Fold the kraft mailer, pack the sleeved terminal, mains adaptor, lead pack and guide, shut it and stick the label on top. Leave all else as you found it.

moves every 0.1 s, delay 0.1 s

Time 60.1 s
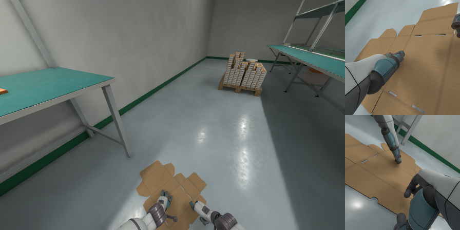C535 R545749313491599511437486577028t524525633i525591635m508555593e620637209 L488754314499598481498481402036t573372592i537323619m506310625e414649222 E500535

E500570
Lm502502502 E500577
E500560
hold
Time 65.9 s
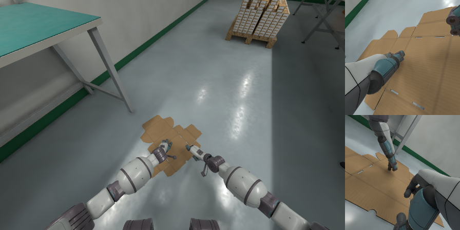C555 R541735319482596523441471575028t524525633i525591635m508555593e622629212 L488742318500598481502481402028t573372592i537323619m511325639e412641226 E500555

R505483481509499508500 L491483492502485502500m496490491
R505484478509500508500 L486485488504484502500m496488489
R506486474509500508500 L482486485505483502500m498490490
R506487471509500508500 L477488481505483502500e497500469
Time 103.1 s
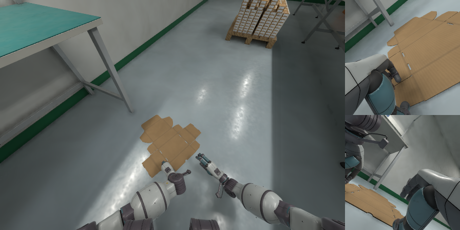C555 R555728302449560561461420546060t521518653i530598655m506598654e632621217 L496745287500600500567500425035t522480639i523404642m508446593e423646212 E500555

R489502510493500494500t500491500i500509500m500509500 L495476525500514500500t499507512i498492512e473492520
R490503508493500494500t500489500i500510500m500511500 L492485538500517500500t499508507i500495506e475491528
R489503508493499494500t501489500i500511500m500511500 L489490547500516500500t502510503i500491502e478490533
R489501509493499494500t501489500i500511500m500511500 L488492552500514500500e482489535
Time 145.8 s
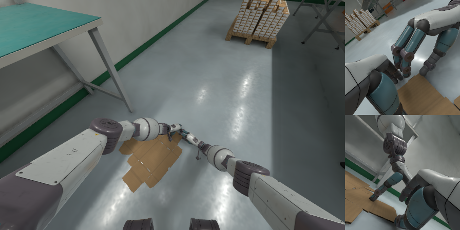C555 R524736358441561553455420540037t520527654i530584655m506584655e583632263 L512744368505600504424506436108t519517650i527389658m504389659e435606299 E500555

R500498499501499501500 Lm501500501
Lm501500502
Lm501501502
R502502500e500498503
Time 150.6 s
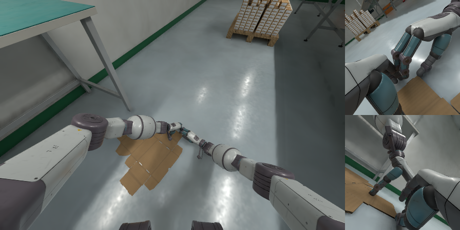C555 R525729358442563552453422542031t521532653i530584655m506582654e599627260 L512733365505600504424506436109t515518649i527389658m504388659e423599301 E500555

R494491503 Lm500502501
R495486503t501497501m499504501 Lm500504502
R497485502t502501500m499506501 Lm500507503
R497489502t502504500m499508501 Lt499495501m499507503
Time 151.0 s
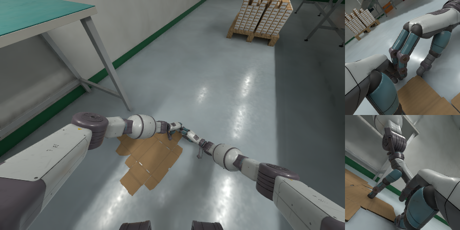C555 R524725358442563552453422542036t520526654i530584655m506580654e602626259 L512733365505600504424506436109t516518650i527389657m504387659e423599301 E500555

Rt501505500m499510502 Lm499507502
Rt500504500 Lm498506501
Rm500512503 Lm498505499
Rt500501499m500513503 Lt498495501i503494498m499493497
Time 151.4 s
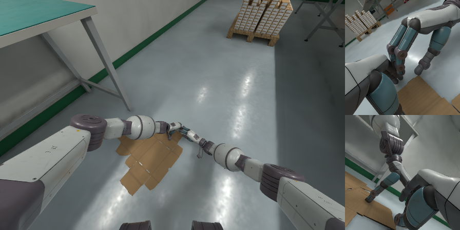C555 R524723358442562553454422541031t522530654i530584655m506579653e605625259 L512732365507600504424508436109t516518649i527388657m504389661e422600300 E500555

Rm500514503 Li504505500m501507499
Rm499513504 Lt498495501i504515501
R498499502m499513504 Li503515501m501509500
Rm499513503 Li502515500
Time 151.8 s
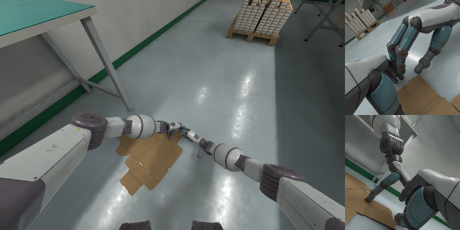C555 R524723358442562553454421541032t522531653i530584655m506582654e604625258 L511732365506600503424507435107t516518650i530393657m504389660e422599301 E500555

Li501515499m500506499
hold
Rm499512502 Li500511499m501505499
Rm499513502 Li500510499
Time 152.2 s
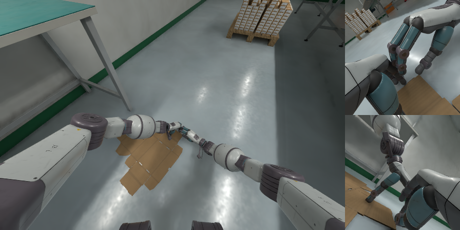C555 R524723358442562553454421541032t522531653i530584655m506583655e605625258 L511732365506600503425507435096t516518650i531411657m504391659e423599301 E500555

Li500510499
Li500510499m500505499
Li500510499
Li500510498m500504499
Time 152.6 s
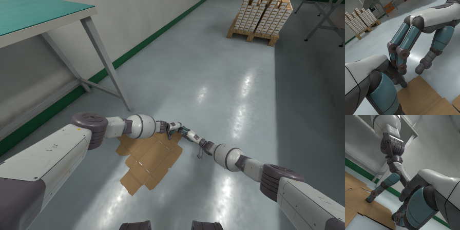C555 R524723358442562553454421541033t522531653i530584655m506585655e605625258 L511733365506600503425506434090t516518650i530420656m505394658e423599301 E500555

Rm499511502 Li500511497
R501500500500506501500m498510502 L499512497505503499500
R503501496500513501500 L497511498505503498500
R503502494499516500500 L496510498506503497500
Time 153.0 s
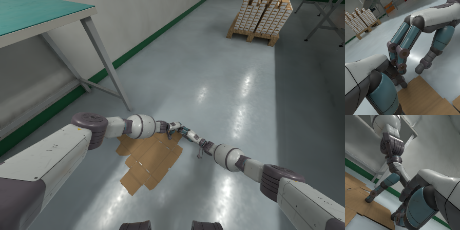C555 R524723357444561556457421543035t522531653i530584655m505590656e606627253 L511733365506600503425507435088t517518650i531421657m505397657e423599301 E500555

R503503496499517500500m500502500 L496510498
R503503496500518500500m501493499e494517465 L496510498505502496500
R502503495500518500500m501490498
R503502496500518500500
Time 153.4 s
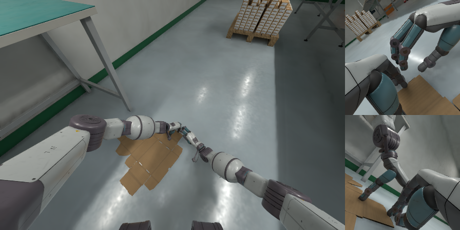C555 R527723356459562567469421553036t522531653i530584655m505591656e604634239 L511732365507600505424508435088t518518650i531420657m505397657e421600299 E500555

R503502496501518500500
R502502496501518500500
R502503496500519499500
R502502496500519499500
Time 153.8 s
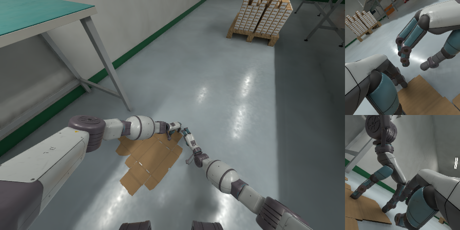C555 R529723355475561575481421558033t522531653i530584655m505585655e597639228 L511732365506600505424508435088t518518650i531420657m505397657e421600299 E500555

R503502496500518500500
R503502497501518500500
R502503497501518500500
R500510500500513500500
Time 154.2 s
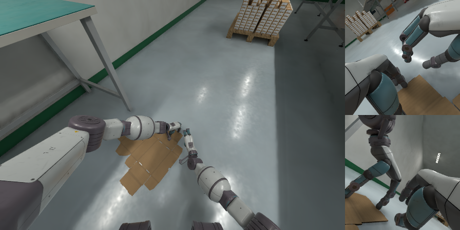C555 R531723354494561579496421561033t522531653i530584655m505585655e583645216 L511732365506600505424508435088t518518650i531420657m505397657e421601299 E500555

R499518505e481502513
R498516506500502499500e491500517
R499508503
hold
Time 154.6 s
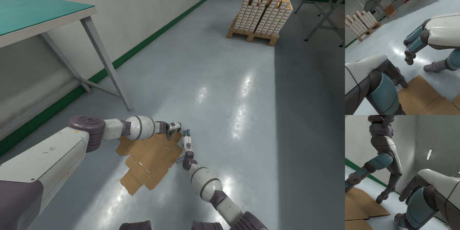C555 R531728355504561579503421561033t522531653i530584655m505585655e574646219 L511732365506600505424508435088t518518650i531420657m505397657e421600299 E500555

hold
Lt500499500i500496500m501502498
Li500491500m501504498
Rt500500501 Lm501504498
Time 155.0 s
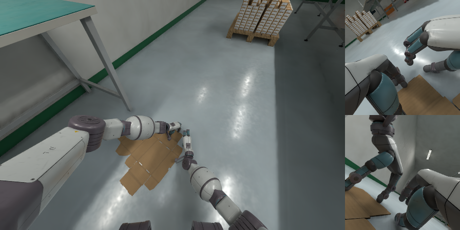C555 R531728355504561579503421561033t522532653i530584655m505585655e574646219 L511732365506600505424508435088t519517650i531419656m506399656e421600299 E500555

Lt498500500i500489501
Li501492501m500501499
Rt500499500
Li500499500
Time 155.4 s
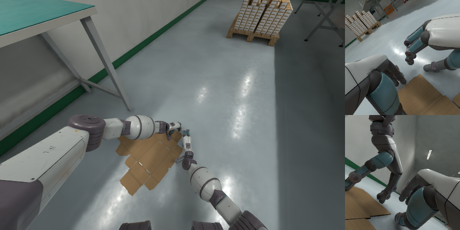C555 R531728355504561579503421561032t522533654i530584655m505585655e574646219 L510732365506600505424508436092t521517650i532406658m506402655e421600300 E500555

Rt499498500
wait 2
Li498493499m500499500
hold
Li499493499
Rt500498500 Li500493498
Li500496499
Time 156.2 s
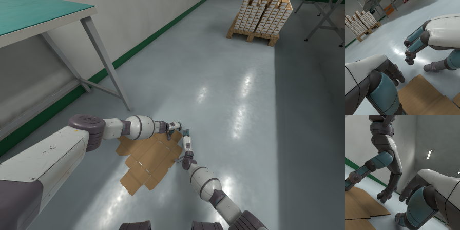C555 R531728355504561579503421561032t521532653i530584655m505585655e574646219 L510732365506600505424508436096t521517650i530399656m506401654e421600300 E500555

Rt499497500 Li500498499
hold
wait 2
R495503502 L499512498503501497500
R490504505
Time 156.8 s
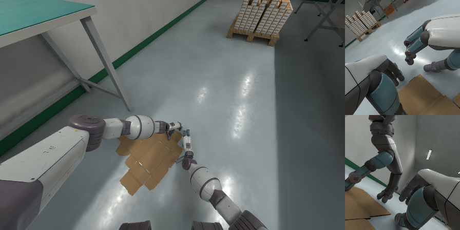C555 R531728355504561579503421561033t521532653i530584655m505585655e573646219 L510732365506600505424508436098t521517650i530396655m506401654e421600300 E500555

R488504508 L500512498
R489503508t502497501 L499512498503501496500
R491503506t503496501
R493503505t504496501
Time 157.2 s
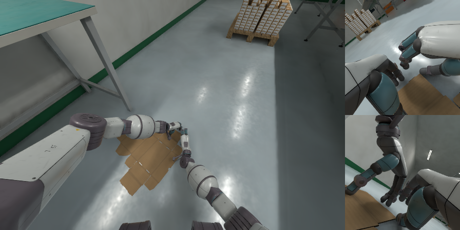C555 R527728358504561579503421561032t519533653i530584655m505585655e570647222 L510732366505600504424506435098t521517650i530396655m506401654e422599301 E500555

hold
R497503503t507496502
Rt508497502
Rt509497502
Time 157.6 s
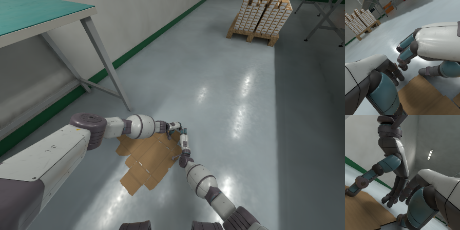C555 R526728359504562578502421562033t516532653i530584655m505585655e569647222 L510732366505600504424506435098t521517650i530396655m506401654e422599301 E500555

R498503502t510497501
R497499503t511496501
R496493503t512497501
R495488502t512498501
R496486501t510501500
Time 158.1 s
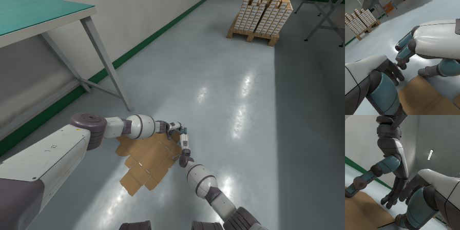C555 R526727359505562578502421562036t520528654i530584655m505585655e569647221 L510732365504600504424506435100t519519650i530396655m506401654e422599301 E500555

R497491501
R497496501t509504500
Rt509505499
Rt508506499
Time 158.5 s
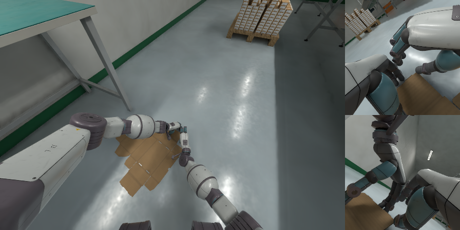C555 R526723359505562579502421562038t522526654i530584655m505585655e570647219 L510732365504600504424506435100t519519649i530396655m506401654e422599301 E500555

Rt508507499 Li500508500m500509500
Rt508508499 Li500509501m499507502
Li501507502m499507502
Rt507509499 Li501507501m499507502
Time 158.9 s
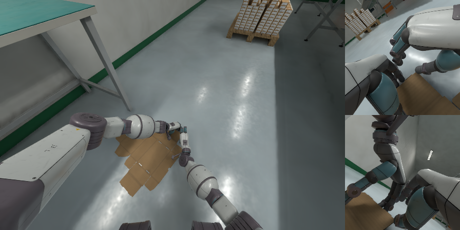C555 R526723359505562579502421562037t522528654i530584655m505585655e570647218 L510732365504600504424506435094t519519649i530402655m506407655e422599301 E500555

Li501507501m500508501
Rt507509499 Li500509500m500509500
Rt506507499 L501510497i499509500m500509500
Li499510499m500510499
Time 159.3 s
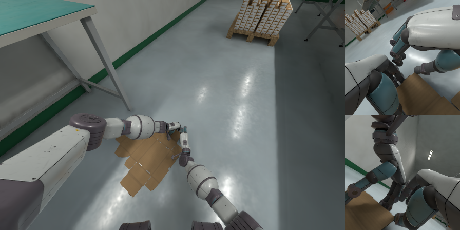C555 R525723359504562579502421562033t523532654i530584655m505585655e570647218 L510732366505600505424507436088t518520649i531410657m505412658e421600300 E500555

Rt505506498 Li499510499m501510498
Lt501497501i500511498m501511497
Rt504504499 Li500511498
Rt503504499 Li500512498
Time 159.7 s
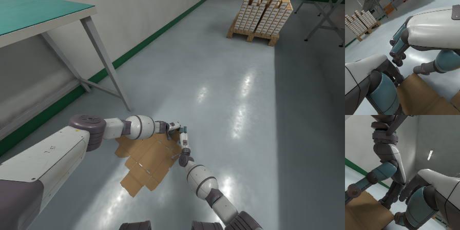C555 R525723359504562579502421562031t524533653i530584655m505585655e570647218 L510732366505600505424507436078t517520649i530420656m506425656e421600300 E500555

Li500512497m500501500
R499500500t502503500 Li500512497
R503499493
R508499485t502503500
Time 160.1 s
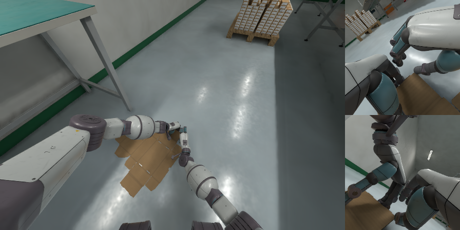C555 R525723359504562579502421562031t523533653i530584655m505585655e570647218 L510732366505600505424507435076t517522648i530423656m506428655e421600300 E500555

R511499479t501502500
R511499478t497498500
R500499473499499500500t496496500e512498477
R488499467499498500500
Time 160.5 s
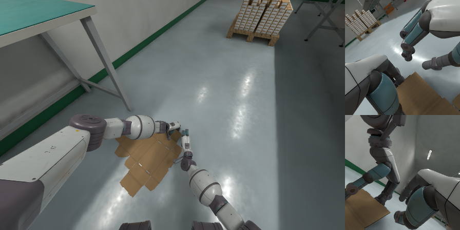C555 R529722351504562579503421561029t525535653i530584655m505585655e574647210 L510733366505600505424507435075t517522648i530425656m506428655e421600300 E500555

R483500464499498501500
R482500464498497500500
R482500465498497500500
R481500466499497500500
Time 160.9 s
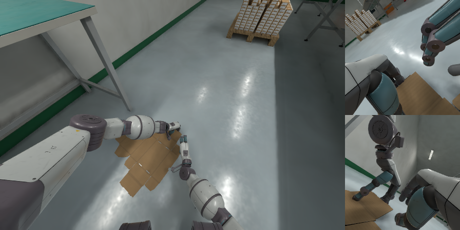C555 R523721337501563577501423563033t521532653i530584655m505585655e576646198 L510733366505600505424507435075t517522648i530425656m506428655e422600300 E500555

R475501475499497500500
R468502485498497500500e490501494
R465503490498496500500
R465503490498496500500
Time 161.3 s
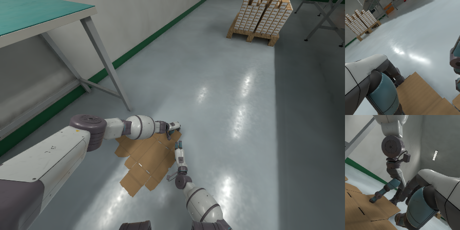C555 R512721326498565576498424565033t521532653i530584655m505585655e573646191 L510733366505600505424507435075t517522648i530425656m506428655e421600300 E500555

R465503490498496500500
R466504491499496500500
R470506497499496500500
R475509503499497500500
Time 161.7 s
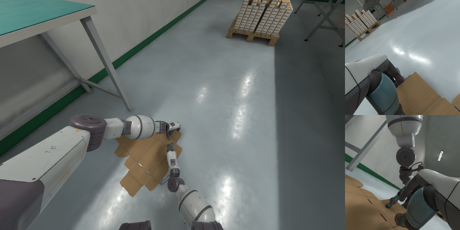C555 R498722322494566575494425566033t521532653i530584655m505585655e567647191 L510733366505600505424507435075t517522648i530425655m506428655e421600300 E500555

R479510506499497500500e490503518
R480510505e495502522
R488510503e500502520
R495510502500499500500
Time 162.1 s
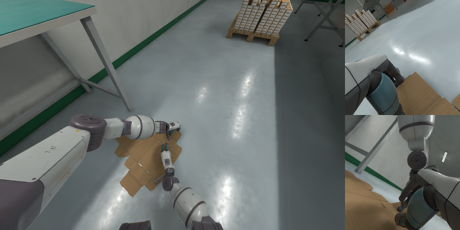C555 R488725324492567574492426566033t521532653i530584655m505585655e562648198 L510733366505600505424507435075t517522648i530425655m506428655e421600300 E500555

R499510501
R499509502
Rt500498501 L500506497501499498500
Rt500495502 L500501497500497499500
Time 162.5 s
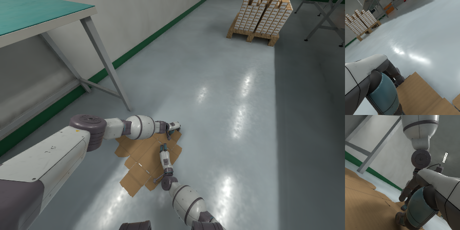C555 R486728325491566574491425566028t521536652i530584655m505585655e562648202 L510733366505600505424507435075t517522648i530425655m506428655e421600300 E500555

Rt500492502 L499496497498496501500
Rt500490502 L496491498495496504500t501499501
Rt500489502 L493488499492495507500t501499500i500509497
Rt500488502 L490487499490495509500t500499500i500509497
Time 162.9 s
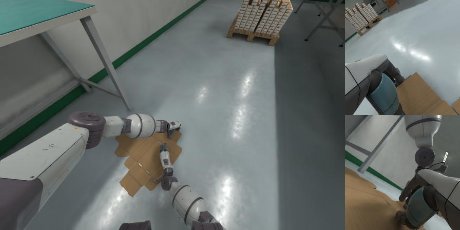C555 R486729324491567574491426566026t522538652i530584655m505585655e562648202 L510730365501600501428502431070t518518650i530427655m506428655e422596303 E500555

Rt499487503 L486487499490494510500i500509497e520457530
Rt498486503 L485486499489494511500e518462524
Rt497485502 L486486498489495511500e515470518
R501505500t497484502 L488486497488496510500e510478512
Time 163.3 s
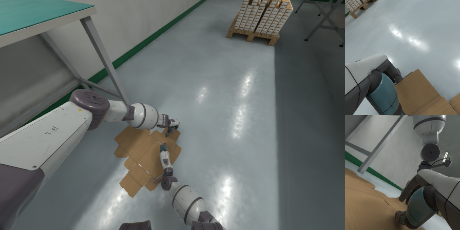C555 R486728324491567574491425566028t523537653i530584655m505585655e562648202 L504725364488598487435482426065t518517650i531435652m506428655e428580314 E500555

Rt497484502 L488487496488495509500e503489506
Rt497483502 L490488496489496508500e499497501
Rt496482502 L494493497492498505500e499500499
Rt496481502 Le501501500
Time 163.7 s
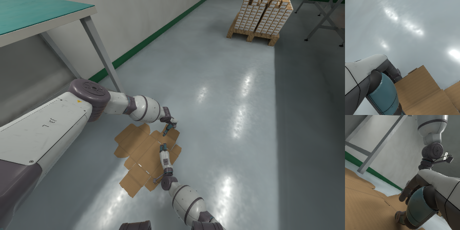C555 R485728324491567574492425566028t523536653i530584655m505585655e562648202 L498719362477593471443463426065t518517650i531436652m506428655e430574317 E500555

Rt496480502
L500500500
Rt496479502 L499500500500500501500
Rt495479501 L497503500497500503500e502509497
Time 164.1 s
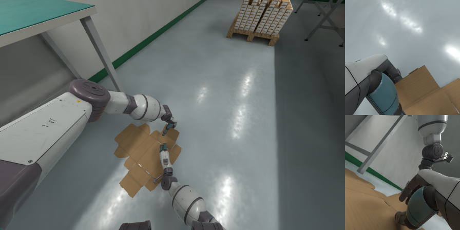C555 R485728325490567574492425566029t523535653i530584655m505585655e562648202 L498718362476591467445459427065t518517650i531436652m506428655e430575317 E500555

Rt495478501 L496505499493500505500e505517493
Rt495478501 L497504499494500504500e505513495
Rt495478502 Le503505499
Rt495477502
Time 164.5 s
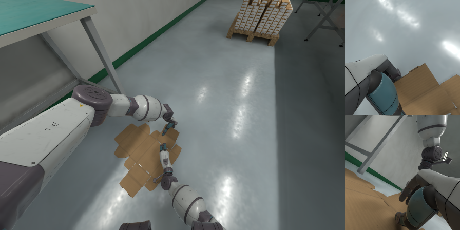C555 R485728325490566574492425566030t522534652i530584655m505585655e562648202 L496719361471588461447452430065t518517650i531436652m506428655e431579315 E500555

L500501500
hold
Rt494477502
Rt494476502 Lt501482504i500500501m500506498
Lt499475506i500500501
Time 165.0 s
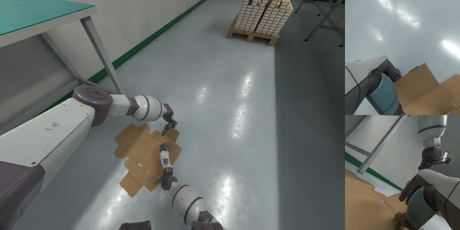C555 R485728325490566574492425566031t522533653i530584655m505585655e562648202 L496719361471588462447452430065t518517650i531436652m506428655e431579315 E500555

Lt497476505i500501500
Rt494476501 Lt499476503i500501499
Rt494475501 Lt501475501i500499499
Lt503475500
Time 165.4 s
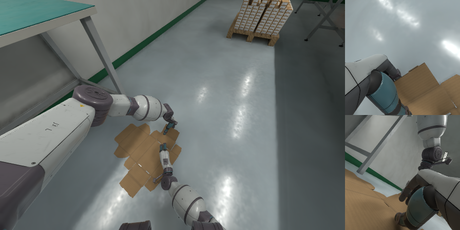C555 R485727325490566574492425566031t522533653i530584655m505585655e562648202 L496719361471588462447452430035t516490656i531435653m506434653e431579315 E500555

R503508498499500499500 Lt504475498i500500499
Rt494474501 Lt504476496i499503498m500501499
Lt503482496i499506498m501502499
Lt502488497i499507498m501502498
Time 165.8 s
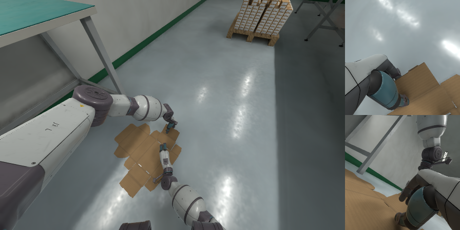C555 R485727325490566574492425566031t522533653i530584655m505585655e562648202 L496719361471588462447452430004t520458655i531434652m506434653e431579315 E500555

Lt503483495i500508499m501503498
Rt494474500 Lt505478492m500503498
Lt505474490i500509497m499504499
Lt501513499i495479501m501518467
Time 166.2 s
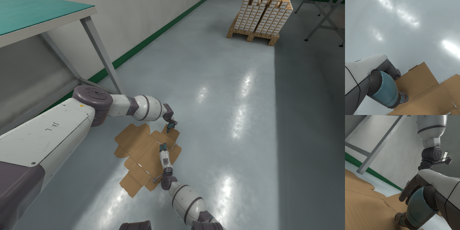C555 R485727325490566574492425566032t522533653i530584655m505585655e562648202 L496719361471588462447452430000t521454654i531434654m507433652e431579315 E500555

Lt500518499i492481499m502513440
Lt501506497i494490498
hold
hold
